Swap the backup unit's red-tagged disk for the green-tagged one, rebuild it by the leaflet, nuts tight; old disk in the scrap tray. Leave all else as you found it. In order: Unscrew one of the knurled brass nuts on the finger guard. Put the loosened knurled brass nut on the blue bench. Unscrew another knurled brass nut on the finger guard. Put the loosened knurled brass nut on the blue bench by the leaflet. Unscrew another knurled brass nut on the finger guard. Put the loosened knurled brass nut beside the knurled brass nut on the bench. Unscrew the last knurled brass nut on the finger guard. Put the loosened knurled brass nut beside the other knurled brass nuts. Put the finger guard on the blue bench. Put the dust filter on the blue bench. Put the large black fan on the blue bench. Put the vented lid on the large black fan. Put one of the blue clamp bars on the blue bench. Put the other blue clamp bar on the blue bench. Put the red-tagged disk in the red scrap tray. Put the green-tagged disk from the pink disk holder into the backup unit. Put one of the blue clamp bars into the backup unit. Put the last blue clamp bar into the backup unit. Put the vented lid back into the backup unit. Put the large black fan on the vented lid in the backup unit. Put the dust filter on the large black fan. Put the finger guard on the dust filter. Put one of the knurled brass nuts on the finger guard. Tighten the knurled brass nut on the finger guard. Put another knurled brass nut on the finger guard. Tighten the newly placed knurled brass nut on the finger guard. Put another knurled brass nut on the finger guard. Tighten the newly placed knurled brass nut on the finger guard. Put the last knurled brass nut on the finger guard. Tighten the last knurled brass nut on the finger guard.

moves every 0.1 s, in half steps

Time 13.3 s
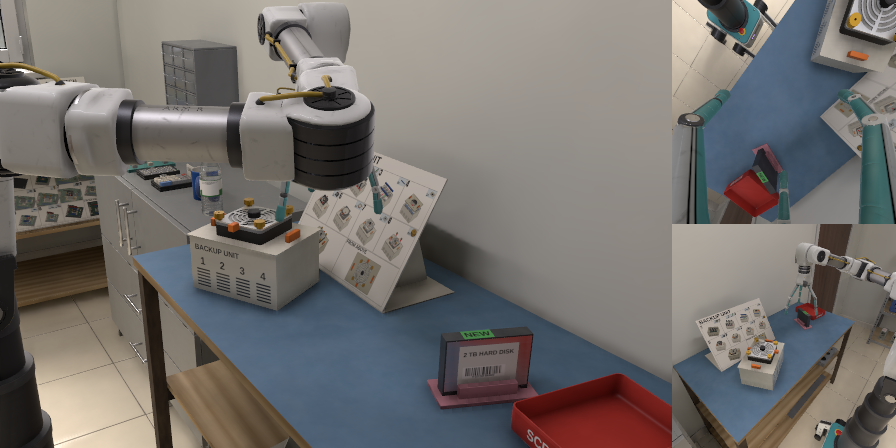C520 R496590523500600500572500569175t500404700i583548700m417548700e497540435

B503527493
B504539490
B505549488
B506557487
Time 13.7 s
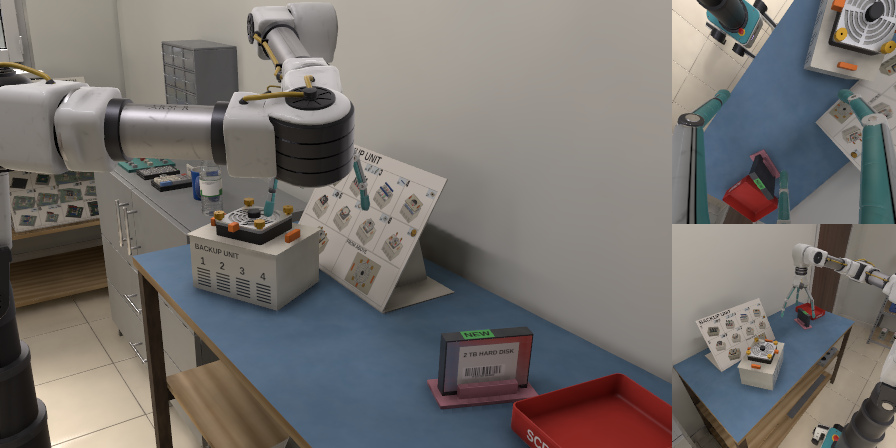C520 R489590532499600500574500568175t500404700i583548700m417548700e488540446

B507562485
B507566483
B508568483
B508567483
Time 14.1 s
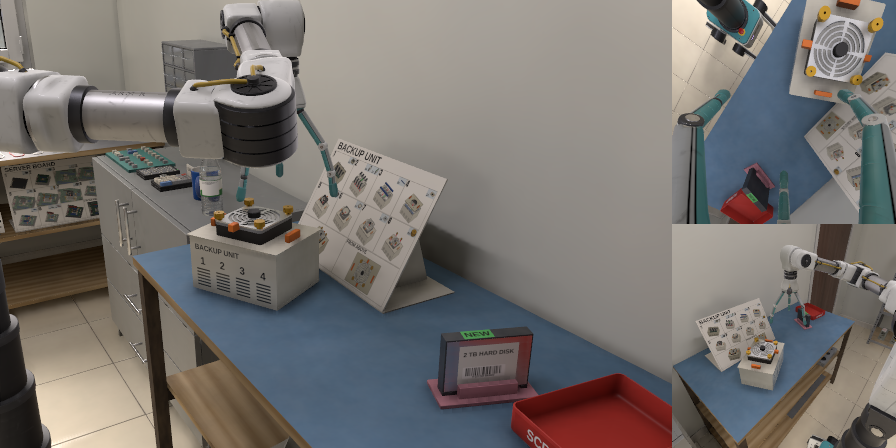C520 R476590550500600500577500564175t500404700i583548700m417548700e472540462

B507564484
B506560485
B506553487
B505544489
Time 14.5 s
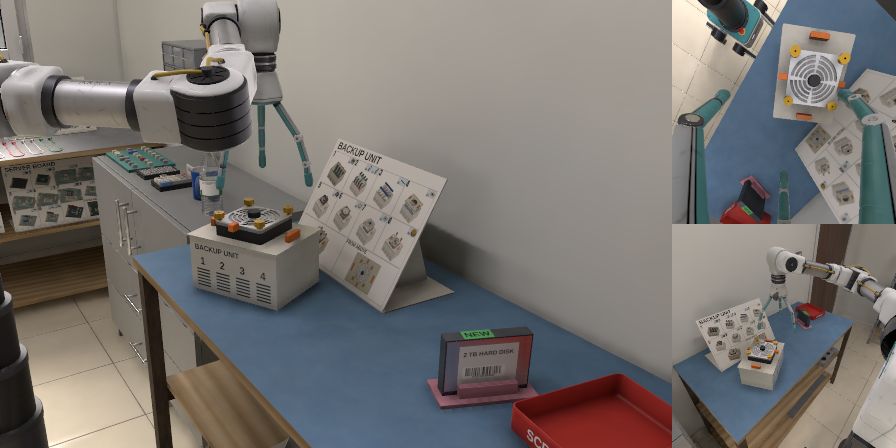C520 R465590566500600500579500561175t500404700i583548700m417548700e457540477

B504534492
B502522494
B501510497
hold
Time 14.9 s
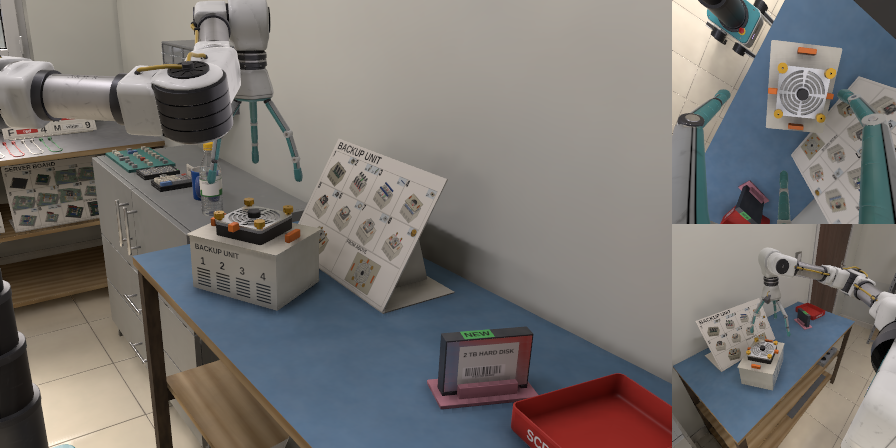C520 R460590573500600500581500559175t500404700i583548700m417548700e451540483

hold
hold
hold
hold
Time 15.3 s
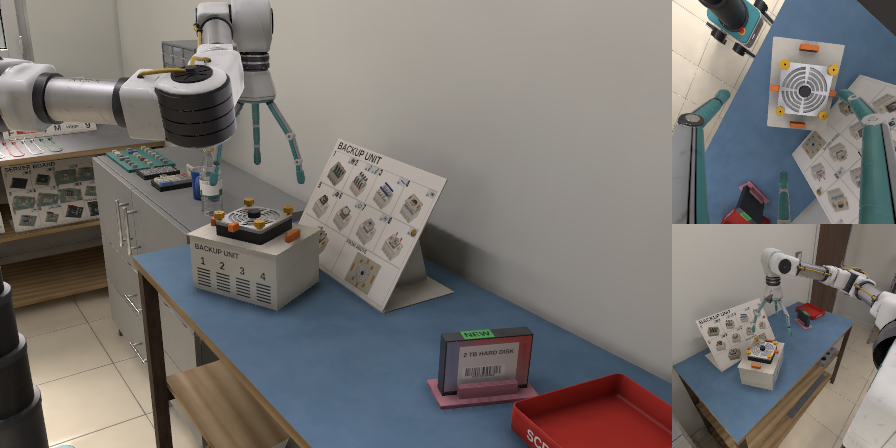C520 R462590571499600500581500559175t500404700i583548700m417548700e451540483

R492496508
hold
hold
hold
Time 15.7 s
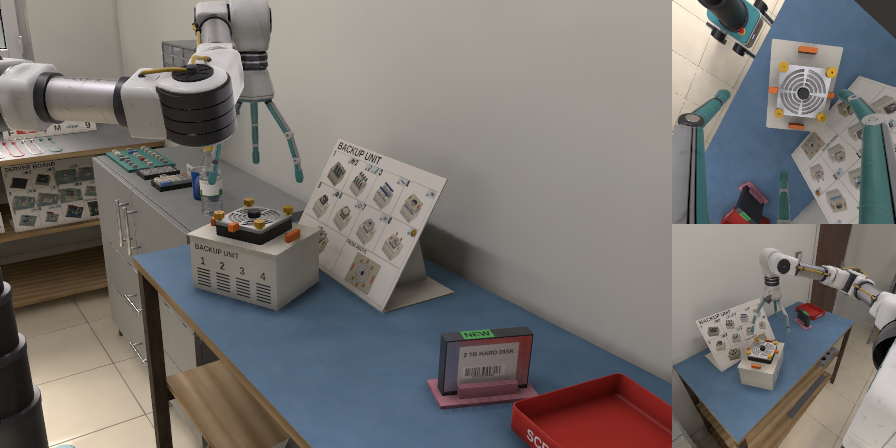C520 R461590572500600500580500559175t500404700i583548700m417548700e451540484

R496480501t500502500i498499500m502499500e499480496
R496466501500502500500t500508500i493496500m507496500e499462494
R498462500500514500500t500512500i490494500m510494500
R498474499500530500500t500511500i490495500m510495500
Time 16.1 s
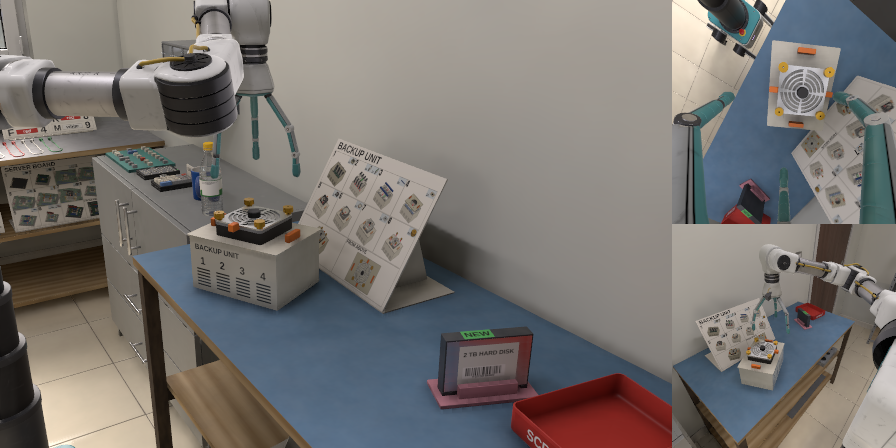C520 R461586572500600500582500558161t500413700i575543700m425543700e451536484

R497496497500552500500t500511500i491495500m509495500
R499514494500570500500t500511500i491495500m509495500
R499532494500594500500t500511500i491494500m509494500
R500542492500612500500t500511500i491494500m509494500
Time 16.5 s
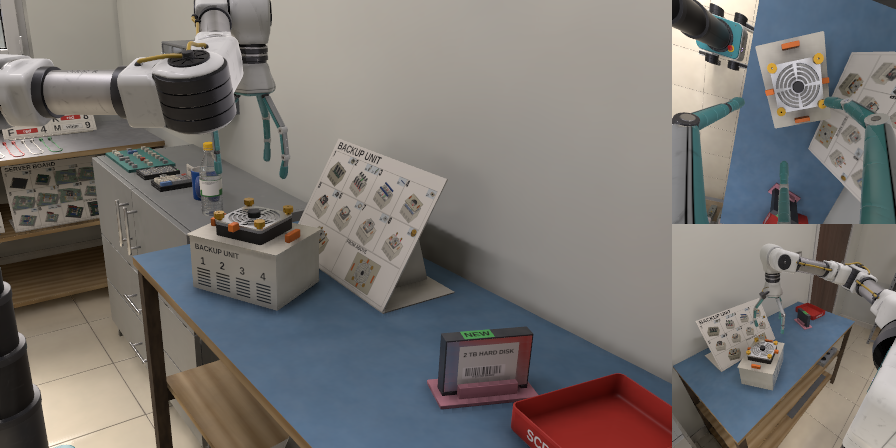C520 R461588571500600500597500526132t500428700i563536700m437536700e451536483

R500550492500626500500t500511500i490494500m509494500e496514483
R498552492500632500500t500511500i490495500m510495500
R498554492500634500500t500511500i490495500m510495500
R498550492500628500500t500511500i490494500m510495500
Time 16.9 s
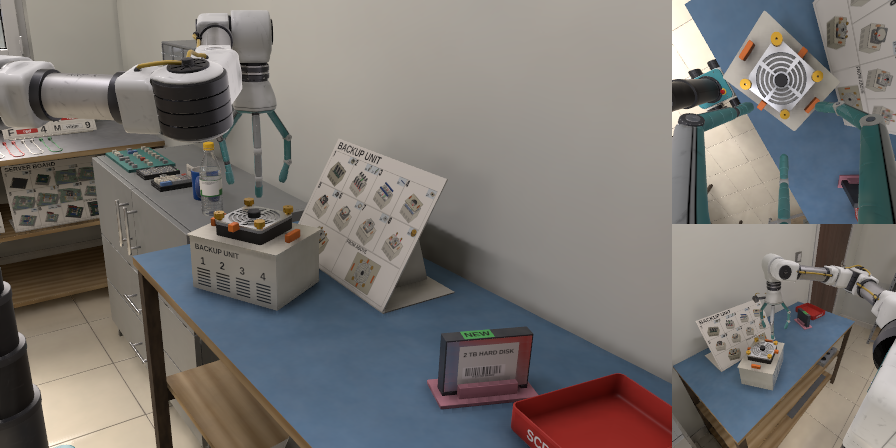C520 R461596570499600500590500456102t500443700i550529700m450529700e450538481

R500544492500614498500t500511500i490494500m510494500
R499538494500596500500t500512500i490494500m510494500
R497528497500574498500t500512500i490494500m510494500
R498520499500554500500t500512500i489494500m510494500e498504490
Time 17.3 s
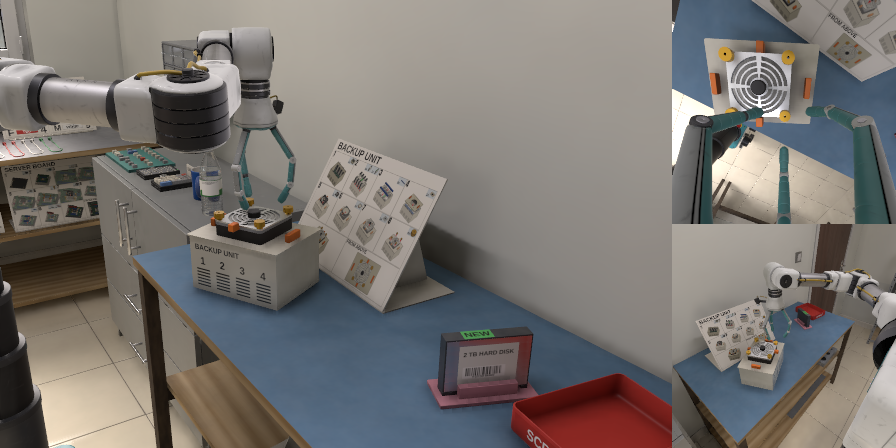C520 R462603569500600500550500414071t500459700i537521700m463522700e450542479

R498512499500534500500t500512500i489494500m511494500
R498504500500520500500t500513500i489494500m511494500
Rt500506500i490494500m511494500
Rt500505500i495497500m505497500
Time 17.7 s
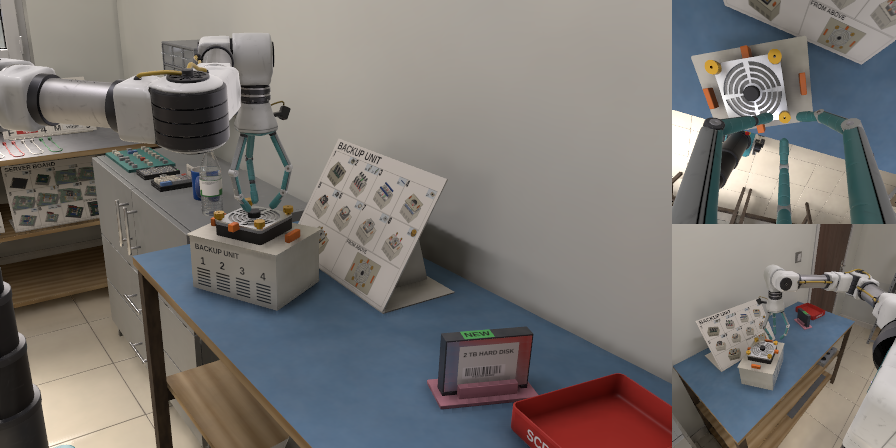C520 R462605569499600500537500407043t500474700i524514700m475515700e450541479

R496498501i499499499m501499499
Rt500509498i492495497m508495497
Rt500501500i498499500m502499500
Rm500500501
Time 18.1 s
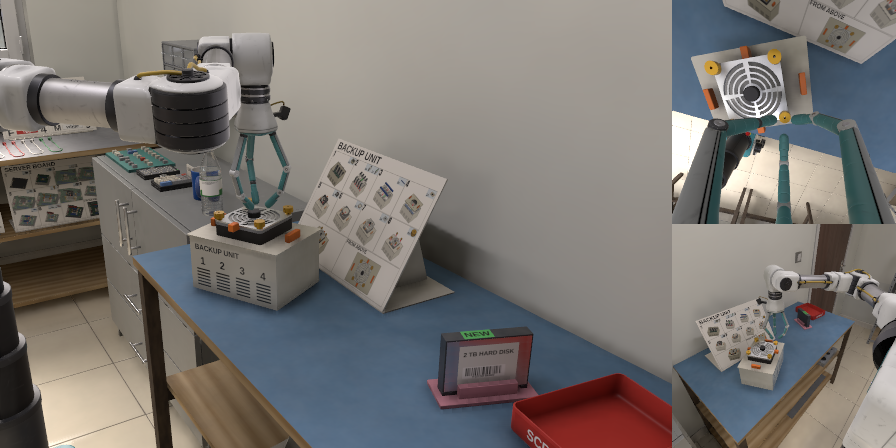C520 R462605569500600500536500407026t500481699i517510698m483510698e450541479

hold
Rt500499500
R498502499
R498510499
R498522499
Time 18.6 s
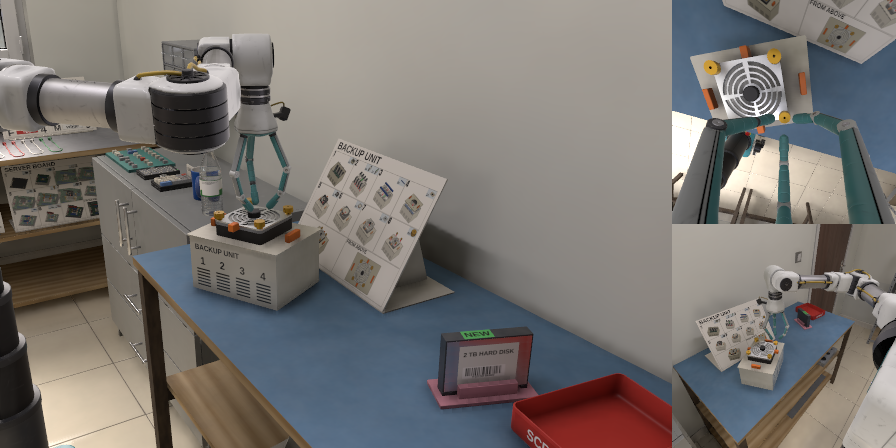C520 R462605569500600500536500407031t500478700i519511699m481511699e450542478

R498532499
R496536499
R496536501
R496530501
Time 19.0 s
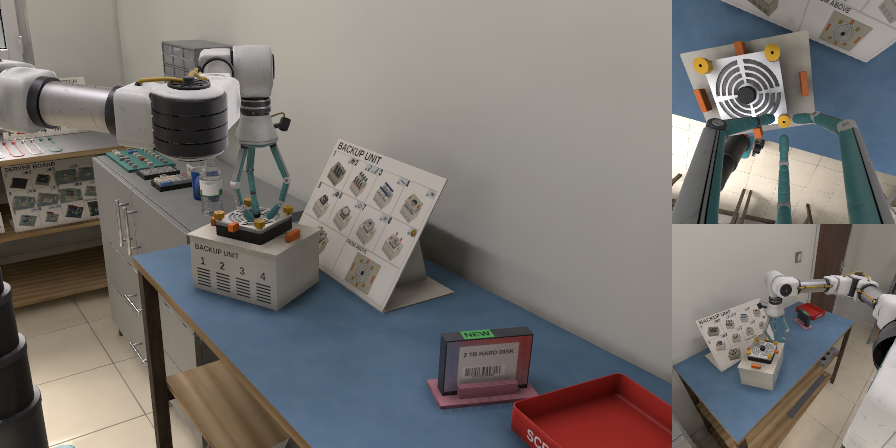C520 R462611568499600500536500407031t500478700i519511699m481511699e449544478

R498526500
R498516500
hold
hold
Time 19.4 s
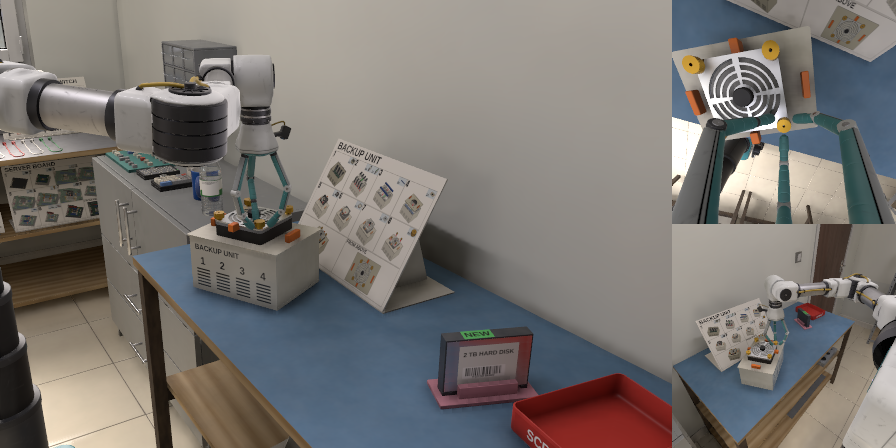C520 R462615568500600500536500407031t500478700i519511699m481511699e449546478

hold
hold
Rt500505500i496497500m504498500
R496498501500498498500
Rt500505500i496497500m504498500
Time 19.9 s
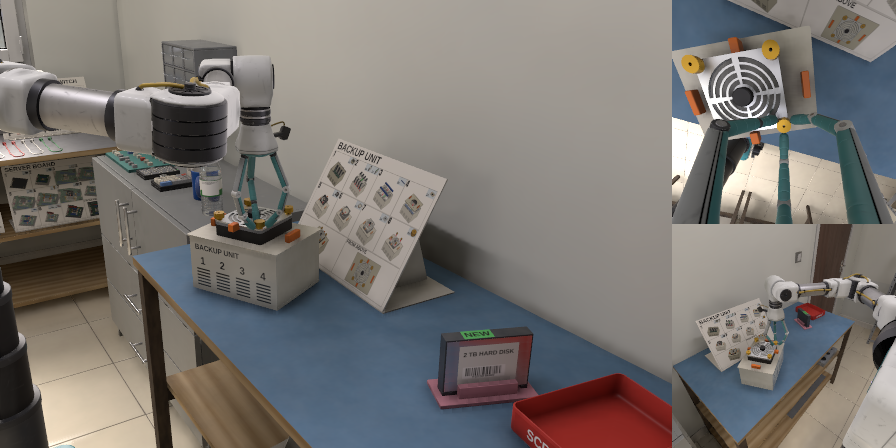C520 R462615568500600500536500407023t500482700i515508699m484509699e449546478

Rt500501500i499500500m501499500
R498498500500498500500t500507498i492496497m508495497
R498498500500494500500t500514495i483491493m516490493
R498498500500470500500t500511496i486492495m512493496
